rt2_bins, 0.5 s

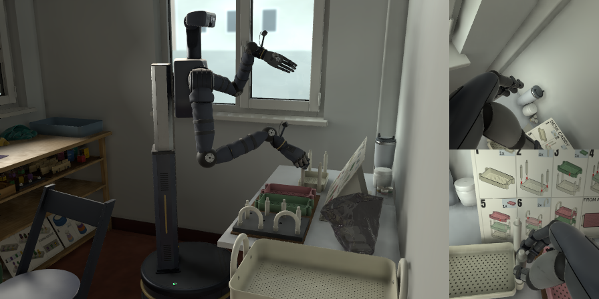R 538 -228 129, 43 33 -84, 64 -77 2, 12, tips 15 36 124, 22 64 124, 3 61 122, -10 40 66, -21 39 59. L 539 115 584, 38 -86 -33, -84 -47 25, 96, tips 15 12 123, 21 -106 124, 4 -106 125, -13 -107 122, -28 -104 102. Base. Camera -30 -2039 690, 11 96 -25, 99 -11 0

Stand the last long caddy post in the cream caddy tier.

0 128 128 125 128 128 128 225 129 121 130 128 130 129 128 132 130 128 128 128 128 128 128 128 128 128 128 128 128 0 128 128 128 128 128 128 128 128 128 128 128 128 128 128 128 128 128 128
